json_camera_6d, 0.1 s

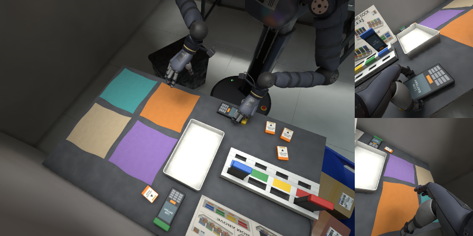R 20 -184 886, 6 48 88, -82 53 -23, 96, tips 15 -12 123, 21 106 124, 4 106 125, -13 107 122, -28 104 102. L 311 -19 982, -9 39 92, 51 -77 38, 64, tips 15 -8 125, 24 -87 126, 7 -87 125, -10 -40 61, -21 -40 55. Base. Camera 891, -6 -48 -88
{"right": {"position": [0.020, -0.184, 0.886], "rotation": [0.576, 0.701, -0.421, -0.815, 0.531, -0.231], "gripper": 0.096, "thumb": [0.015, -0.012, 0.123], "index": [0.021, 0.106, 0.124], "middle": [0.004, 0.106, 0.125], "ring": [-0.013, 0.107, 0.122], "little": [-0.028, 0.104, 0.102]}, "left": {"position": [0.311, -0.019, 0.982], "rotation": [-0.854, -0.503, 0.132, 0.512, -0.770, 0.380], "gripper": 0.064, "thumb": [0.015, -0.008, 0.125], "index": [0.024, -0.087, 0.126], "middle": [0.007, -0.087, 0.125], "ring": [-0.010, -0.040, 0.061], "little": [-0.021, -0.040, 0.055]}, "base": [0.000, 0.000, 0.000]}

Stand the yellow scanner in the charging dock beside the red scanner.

{"right": {"position": [0.020, -0.184, 0.886], "rotation": [0.576, 0.700, -0.421, -0.815, 0.531, -0.232], "gripper": 0.096, "thumb": [0.015, -0.012, 0.123], "index": [0.021, 0.106, 0.124], "middle": [0.004, 0.106, 0.125], "ring": [-0.013, 0.107, 0.122], "little": [-0.028, 0.104, 0.102]}, "left": {"position": [0.311, -0.018, 0.982], "rotation": [-0.854, -0.503, 0.132, 0.512, -0.770, 0.380], "gripper": 0.049, "thumb": [0.016, -0.028, 0.123], "index": [0.023, -0.077, 0.125], "middle": [0.006, -0.077, 0.124], "ring": [-0.010, -0.041, 0.059], "little": [-0.021, -0.040, 0.053]}, "base": [0.000, 0.000, 0.000]}
